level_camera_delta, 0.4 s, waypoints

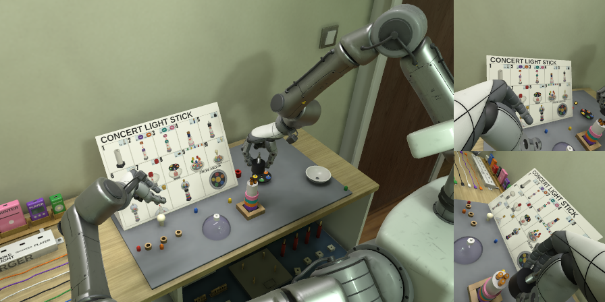R 120 797 1033, 0 100 1, -93 -1 37, 35, tips 14 24 134, 25 76 135, 6 76 135, -11 47 60. L -157 740 814, 62 71 33, 46 0 -89, 13, tips 15 -30 134, 16 -71 135, 7 -47 80, -11 -43 71. Base. Camera 986, 2 59 81, 100 -3 0

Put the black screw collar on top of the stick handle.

R483506472500500500486t501520495i499491498m500489497r500499500 L500500500500500500499t500500500i500501500m500500500r500500500 B500500500
